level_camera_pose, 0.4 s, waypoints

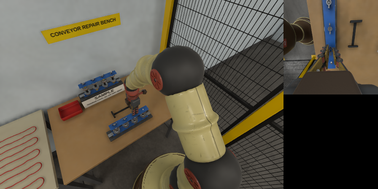R -52 774 461, 0 100 -1, -54 0 84, 13. Base. Camera 937, 0 78 62, 100 0 0
R487693365500600499446500584013 B500500500

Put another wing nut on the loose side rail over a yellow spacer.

R487696366500600499446500584007
